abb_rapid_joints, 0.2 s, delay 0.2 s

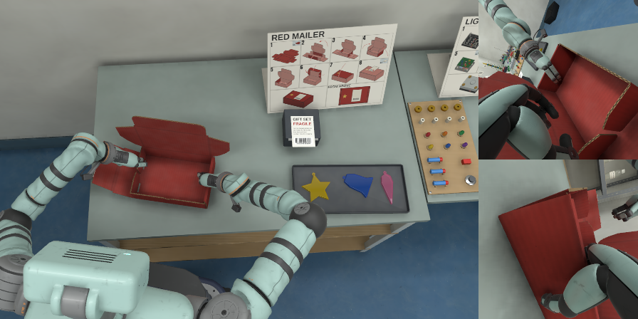R joints 77 46 -107 91 0 -2 41, 502 -69 28, 46 11 -88, -10 99 8, 13, tips 12 25 104, 17 51 104, 4 51 105. L joints 30 39 -21 109 92 -89 -26, 472 161 125, 29 3 -96, -6 100 1, 15, tips 14 -20 91, 14 -59 92, 5 -36 62. Torso joints 255. Base. Camera 66 -250 1395, 35 7 -93, 20 -98 1
T_ROB_R: MoveAbsJ [77.5,45.9,-106.8,91.4,0.4,-1.7,41.3], vmax, fine, tool0;
T_ROB_R: g_MoveTo 13.4;
T_ROB_R: Set_thumb [12.1,24.7,104.0];
T_ROB_R: Set_index [17.4,50.8,103.9];
T_ROB_R: Set_middle [3.5,50.5,104.7];
T_ROB_L: MoveAbsJ [30.2,39.5,-20.6,108.7,91.5,-89.3,-26.0], vmax, fine, tool0;
T_ROB_L: g_MoveTo 15.2;
T_ROB_L: Set_thumb [14.0,-19.8,90.6];
T_ROB_L: Set_index [14.2,-58.8,91.6];
T_ROB_L: Set_middle [5.4,-36.3,61.8];
Set_torso [254.7];
Set_base [0.0,0.0,0.0];

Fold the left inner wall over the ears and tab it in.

T_ROB_R: MoveAbsJ [77.4,45.9,-106.8,91.5,0.4,-1.7,41.3], vmax, fine, tool0;
T_ROB_R: g_MoveTo 13.3;
T_ROB_R: Set_thumb [12.0,24.8,104.0];
T_ROB_R: Set_index [17.4,50.7,103.9];
T_ROB_R: Set_middle [3.6,50.0,104.6];
T_ROB_L: MoveAbsJ [35.0,41.7,-23.0,104.4,101.8,-93.9,-20.8], vmax, fine, tool0;
T_ROB_L: g_MoveTo 14.9;
T_ROB_L: Set_thumb [14.0,-20.2,90.7];
T_ROB_L: Set_index [13.9,-59.2,91.6];
T_ROB_L: Set_middle [5.4,-36.2,61.6];
Set_base [0.1,0.2,0.0];
